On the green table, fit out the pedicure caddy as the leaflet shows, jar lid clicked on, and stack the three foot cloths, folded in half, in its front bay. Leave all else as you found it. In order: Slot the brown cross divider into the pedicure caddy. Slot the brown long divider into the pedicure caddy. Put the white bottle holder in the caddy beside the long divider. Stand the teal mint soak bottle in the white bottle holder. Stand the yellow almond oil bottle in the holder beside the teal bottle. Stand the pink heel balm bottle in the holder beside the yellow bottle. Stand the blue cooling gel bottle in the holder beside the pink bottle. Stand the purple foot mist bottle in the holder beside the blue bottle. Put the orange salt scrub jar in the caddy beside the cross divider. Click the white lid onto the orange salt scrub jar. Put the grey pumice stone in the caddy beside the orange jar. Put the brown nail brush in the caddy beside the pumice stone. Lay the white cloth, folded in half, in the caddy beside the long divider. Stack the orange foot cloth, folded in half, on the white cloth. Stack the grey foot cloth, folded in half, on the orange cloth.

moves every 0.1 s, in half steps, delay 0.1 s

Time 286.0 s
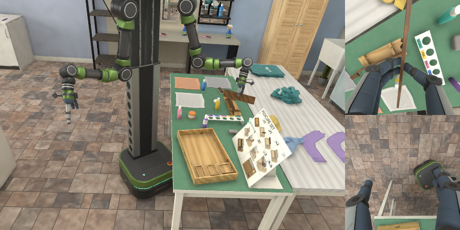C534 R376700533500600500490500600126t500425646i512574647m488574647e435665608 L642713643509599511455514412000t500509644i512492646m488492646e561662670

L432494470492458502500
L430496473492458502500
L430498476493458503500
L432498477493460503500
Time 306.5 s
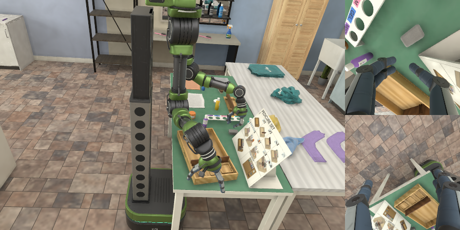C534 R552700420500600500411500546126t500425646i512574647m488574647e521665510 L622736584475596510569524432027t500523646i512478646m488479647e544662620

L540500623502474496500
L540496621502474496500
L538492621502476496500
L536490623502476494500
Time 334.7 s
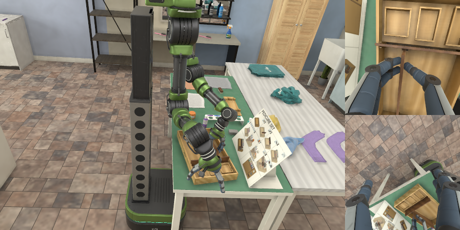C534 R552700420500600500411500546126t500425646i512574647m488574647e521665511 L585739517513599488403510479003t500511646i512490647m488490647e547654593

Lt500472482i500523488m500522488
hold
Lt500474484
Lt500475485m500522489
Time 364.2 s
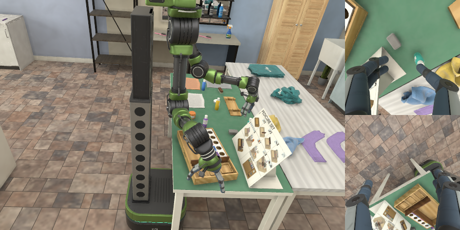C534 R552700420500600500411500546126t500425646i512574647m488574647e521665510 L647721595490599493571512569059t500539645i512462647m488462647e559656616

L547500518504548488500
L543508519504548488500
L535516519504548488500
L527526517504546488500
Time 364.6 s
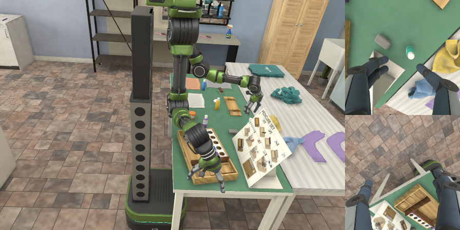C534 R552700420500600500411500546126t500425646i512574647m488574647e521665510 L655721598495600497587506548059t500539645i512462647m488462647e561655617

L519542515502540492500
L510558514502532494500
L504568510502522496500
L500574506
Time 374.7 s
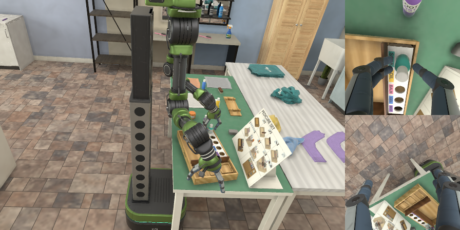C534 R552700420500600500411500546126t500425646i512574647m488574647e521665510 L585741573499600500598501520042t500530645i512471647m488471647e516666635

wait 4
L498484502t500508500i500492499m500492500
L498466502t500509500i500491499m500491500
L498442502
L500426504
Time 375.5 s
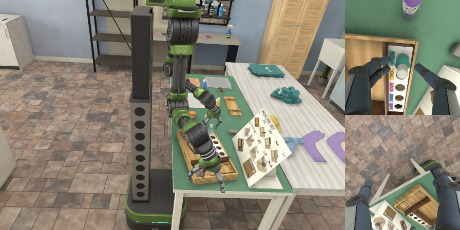C534 R552700420500600500411500546126t500425646i512574647m488574647e521665510 L585739573499600500598501520054t500536645i512465646m488465647e515666635

L503412516500496502500t500502500i500498500
L509406532502490504500
L518414555502484508500
L531428577504478508500
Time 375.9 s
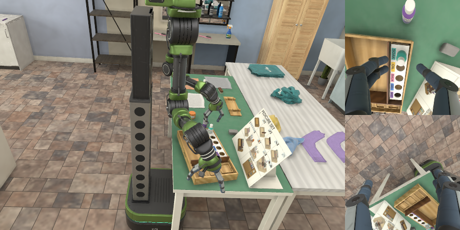C534 R552700420500600500411500546126t500425646i512574647m488574647e521665510 L586725575498600500597502523059t500539645i512462646m488463647e514666637

L541454597504474508500
L548478606504472504500
L550500610506472502500
L550514612506472500500
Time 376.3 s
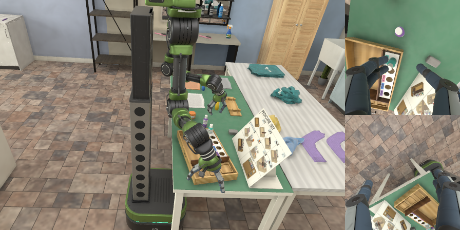C534 R552700420500600500411500546126t500425646i512574647m488574647e521665510 L592718590494600501593506536060t500539645i512462646m488463647e512665636

L546520614506472500500
L544522617506472500500
L540518617506472498500
L538512619504472498500
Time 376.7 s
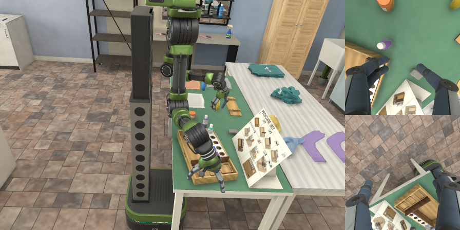C534 R552700420500600500411500546126t500425646i512574647m488574647e521665510 L600721608493600502586505550060t500539645i512462646m488463647e511665635

L536504621504472498500
L534498621504472496500
L534492621504472496500
L532488621504472494500
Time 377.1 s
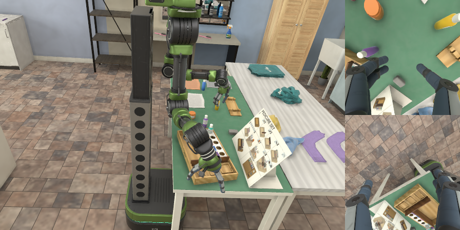C534 R552700420500600500411500546126t500425646i512574647m488574647e521665510 L606721627493600503578504563060t500539645i512462646m488463647e511666632

L532484621502474494500
L532482621504474492500
L530488623502476492500
L524500621502476492500
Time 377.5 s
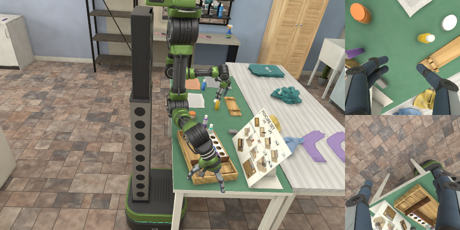C534 R552700420500600500411500546126t500425646i512574647m488574647e521665510 L611719643495600502569501573060t500539645i512462646m488463647e515666630

L514520616500476492500
L504540606498478494500
L497560582498482496500
L492574556498488496500
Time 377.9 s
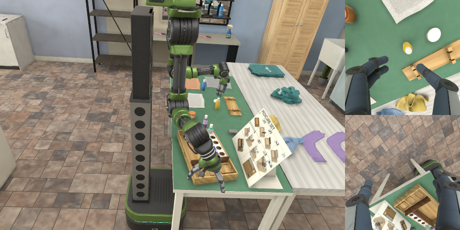C534 R552700420500600500411500546126t500425646i512574647m488574647e521665510 L614722664499600501558500582060t500539645i512462646m488463647e520666630

L491578528498492498500
L494576512
L496568504
L498560502
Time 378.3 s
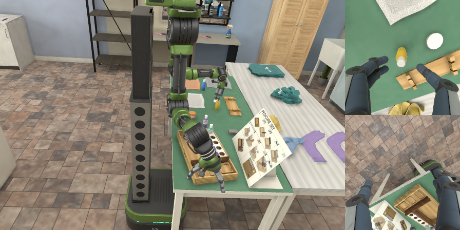C534 R552700420500600500411500546126t500425646i512574647m488574647e521665510 L613735669500600499554501584060t500539645i512462646m488463647e522666631

L498550502
L498540500
L496526500
hold
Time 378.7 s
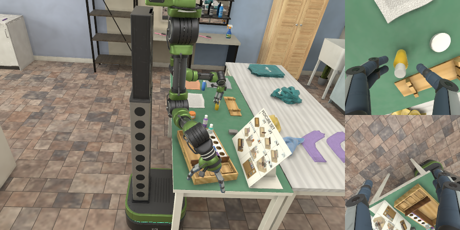C534 R552700420500600500411500546126t500425646i512574647m488574647e521665510 L614743669500600500554500584060t500539645i512462646m488463647e523666631

hold
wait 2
L498500500t500495500i500505500m500505500
L496500500
L496500498t500495500m500505500
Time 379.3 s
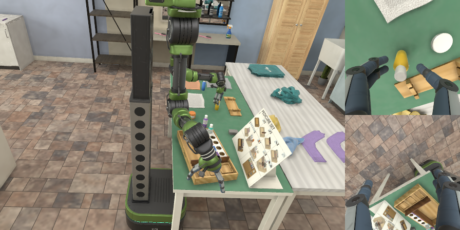C534 R552700420500600500411500546126t500425646i512574647m488574647e521665510 L613744669500600500554500584059t500538645i512463646m488463647e523666632

L494500498t500495500i500505500m500505500
Lt500495500i500505500m500505500
Lt500495500m500505500
Lt500495500i500505500m500505500
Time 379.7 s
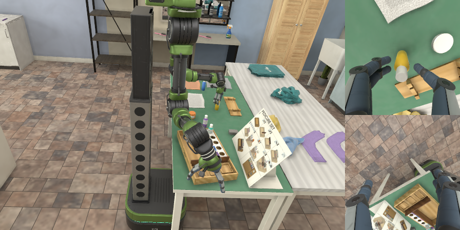C534 R552700420500600500411500546126t500425646i512574647m488574647e521665510 L613744668500600500554500584046t500532645i512469646m488469647e523666631

Lt500495500i500505500m500505500
Lt500495500m500505500
Lt500495500i500505500m500505500
Lt500495500i500504500m500505500
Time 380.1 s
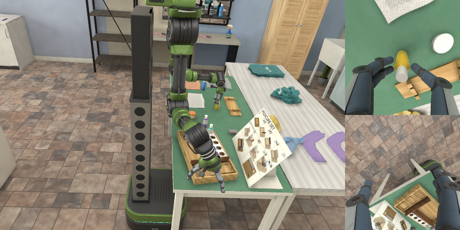C534 R552700420500600500411500546126t500425646i512574647m488574647e521665510 L613744668500600500554500584035t500526645i512474646m488475647e523666631

Lt500495500i500504500m500505500
Lt500495500i500504500m500505500
Lt500501500i500504500m500501500
Lt500499500i500499500m500501500
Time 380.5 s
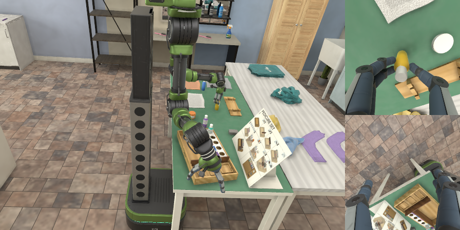C534 R552700420500600500411500546126t500425646i512574647m488574647e521665510 L613744668500600500554500584026t500522646i512478647m488479647e523666631

Lt500494498i500503499m500505498
Lt500488496i500506498m500508497
Lt500485495i500510497m500511496
Lt500487495
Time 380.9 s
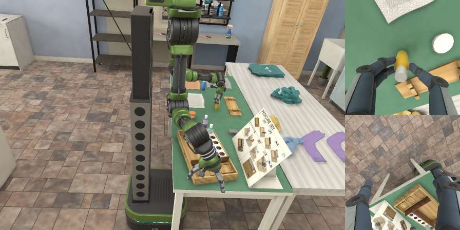C534 R552700420500600500411500546126t500425646i512574647m488574647e521665510 L613744668500600500554500584024t500520645i512479646m488480647e523666631

Lt500488496
L498490500
L498474500
L500456494500502500500
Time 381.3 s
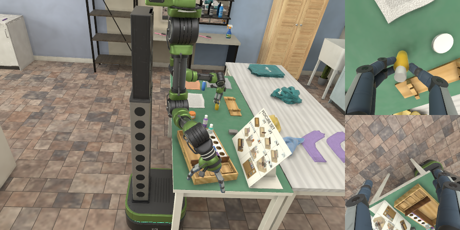C534 R552700420500600500411500546126t500425646i512574647m488574647e521665510 L613743668500600500554500584023t500520645i512479646m488480647e523666631

L501444480500504500500
L505440458500508500500
L508442432500512500500
L509450410500516502500
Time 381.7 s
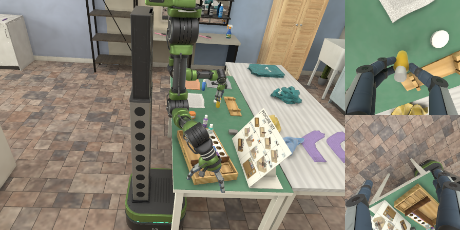C534 R552700420500600500411500546126t500425646i512574647m488574647e521665510 L613735664500600500556500583023t500520645i512479646m488480647e521666631

L508460396500520502500
L506468390500520500500
L504474386498522500500
L500478384498522498500
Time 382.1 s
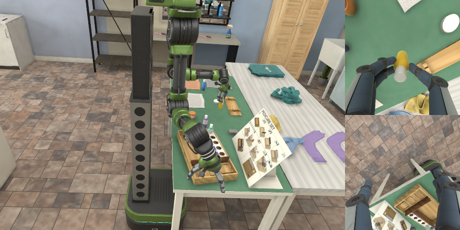C534 R552700420500600500411500546126t500425646i512574647m488574647e521665510 L615729648500600501564500577023t500520645i512479646m488480647e518666630

L496482384498522500500
L490484384498522500500
L484486384498524500500
L478486385498524500500
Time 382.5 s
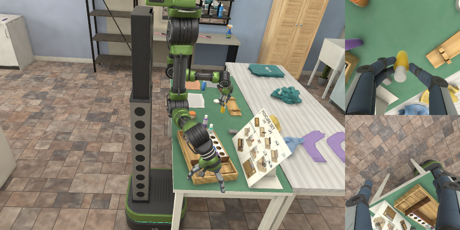C534 R552700420500600500411500546126t500425646i512574647m488574647e521665510 L615726629500600501573500568023t500520645i512479646m488480647e517666631

L474482385498524502500
L472478387498524502500
L470474387498524502500
L472472389498524502500
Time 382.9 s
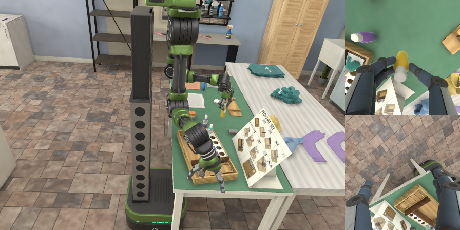C534 R552700420500600500411500546126t500425646i512574647m488574647e521665510 L611723610499600501582500558023t500520645i512479646m488480647e517666631

L474468389498524500500
L476464391498524500500
L480460391496522498500
L480458393496522498500
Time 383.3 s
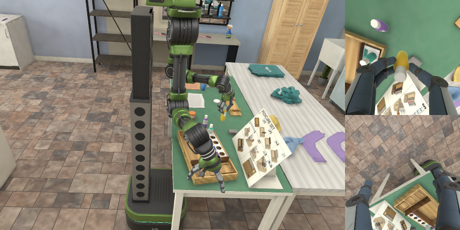C534 R552700420500600500411500546126t500425646i512574647m488574647e521665510 L607718592499600501589500547023t500520645i512479646m488480647e519666631

L480458393496520498500
L476460393496522498500
L468464393496522498500
L455478400496522500500
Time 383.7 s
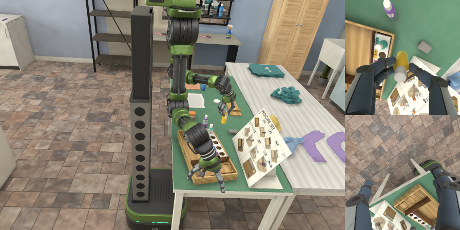C534 R552700420500600500411500546126t500425646i512574647m488574647e521665510 L604712575501600499593499536023t500520645i512479646m488480647e523666627

L439496410496522502500
L430516434498520504500
L427536463502518504500
L435552486502514504500
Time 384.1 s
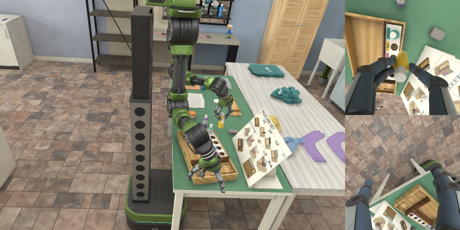C534 R552700420500600500411500546126t500425646i512574647m488574647e521665510 L595712561500600498597500525023t500520645i512479646m488480647e524666624

L454564500502508504500
L472566503
L488562502500502502500
L494554502
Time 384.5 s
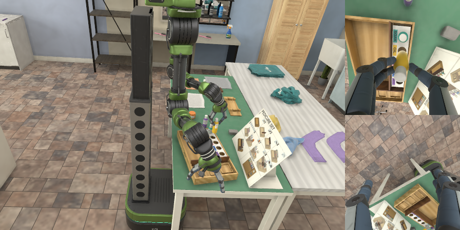C534 R552700420500600500411500546126t500425646i512574647m488574647e521665510 L588721560498600500598502520023t500520645i512479646m488480647e522666627

L496544502
L498532502
hold
hold
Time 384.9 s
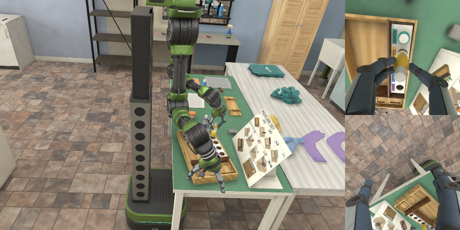C534 R552700420500600500411500546126t500425646i512574647m488574647e521665510 L588729560498600500598502520023t500520645i512479646m488480647e522666627

hold
hold
L498502502
L500506502502500502500
L500510502
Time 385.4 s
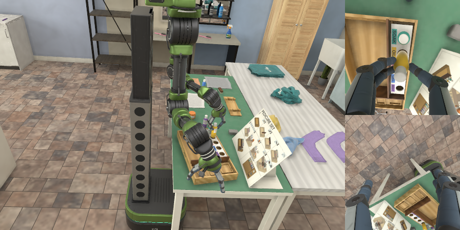C534 R552700420500600500411500546126t500425646i512574647m488574647e521665510 L588729560498600500598502520023t500520645i512479646m488480647e522666627

L500510502
L498510502
L498512502
L498514502t500489497i500510497
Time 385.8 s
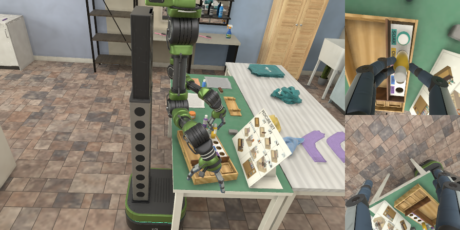C534 R552700420500600500411500546126t500425646i512574647m488574647e521665510 L588731560497600501598503520023t500520645i512479646m488480647e522666626

L498520500
L498524500
L498530502
L498532502
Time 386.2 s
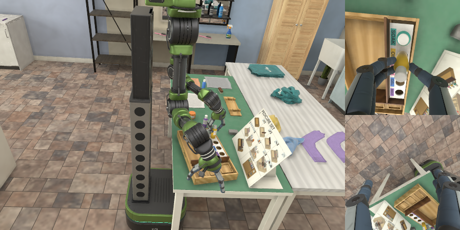C534 R552700420500600500411500546126t500425646i512574647m488574647e521665510 L588734560497600501598503520024t500520645i512479646m488480646e523666625

L498534502
L498530502
L498524502
L498514502
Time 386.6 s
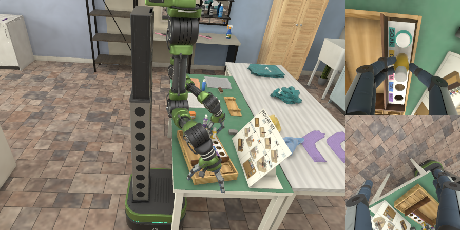C534 R552700420500600500411500546126t500425646i512574647m488574647e521665510 L588740560497600501598503520024t500520645i512479646m488480646e523666625

hold
hold
L498500502
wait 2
Lt500494498i500505498m500506498
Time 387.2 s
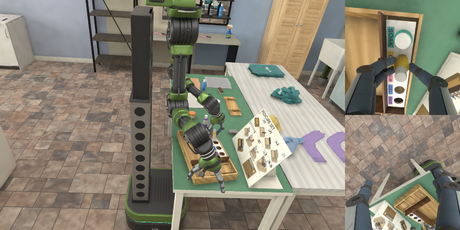C534 R552700420500600500411500546126t500425646i512574647m488574647e521665510 L588742560497600501598503520024t500520645i512479646m488480646e524666624

Lt500501500i500501500m500501500
Lt500502500i500498500m500498500
Lt500503500i500497500m500497500
Lt500503500i500496500m500496500
Lt500508500i500492500m500492500
Lm500494500
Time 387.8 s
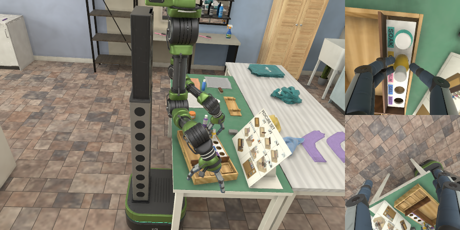C534 R552700420500600500411500546126t500425646i512574647m488574647e521665510 L588742560497600501598503520031t500524645i512476646m488476647e524666624

Lt500505500i500497500
hold
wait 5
L498482502t500508500i500492500m500492500
L498462502t500509500i500491500m500491500
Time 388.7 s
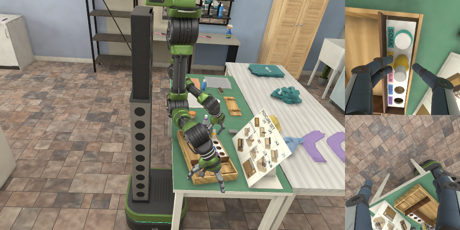C534 R552700420500600500411500546126t500425646i512574647m488574647e521665510 L588742560497600501598503520042t500530646i512471646m488471647e524666624

L498438502
L496422504
L493406516502496496500
L485400533502490492500
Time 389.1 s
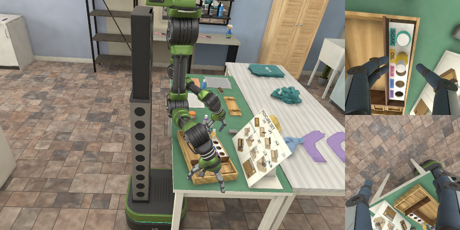C534 R552700420500600500411500546126t500425646i512574647m488574647e521665510 L588734560497600501598503520058t500538645i512463646m488463647e523666626

L464414555502484492500
L441440574502478492500
L421472585502478494500
L411498591502478496500
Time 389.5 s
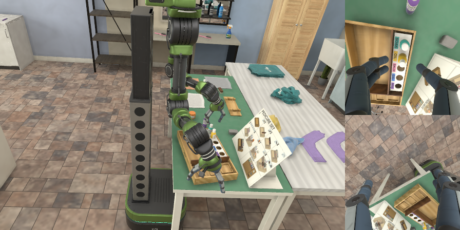C534 R552700420500600500411500546126t500425646i512574647m488574647e521665510 L584720567501600501596499527059t500539645i512463646m488463647e518666633

L409516591502478498500
L409522593500478498500
L411520595500478498500
L413516599500478500500
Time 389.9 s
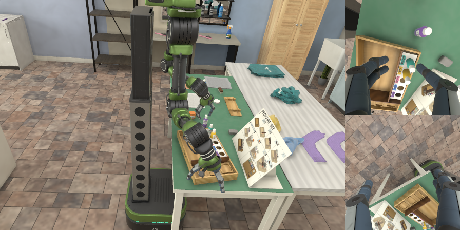C534 R552700420500600500411500546126t500425646i512574647m488574647e521665510 L570721581503600502592496538059t500539645i512463646m488463647e509664648

L415506601500476500500
L417498603498476500500
L417488603498476502500
L419482603498476502500
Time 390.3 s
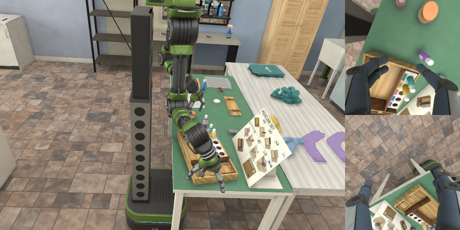C534 R552700420500600500411500546126t500425646i512574647m488574647e521665510 L556722596504600502587496550059t500539645i512463646m488463647e504658665

L422482605498478504500
L426488605498478504500
L434506606498480506500
L441526600498480504500
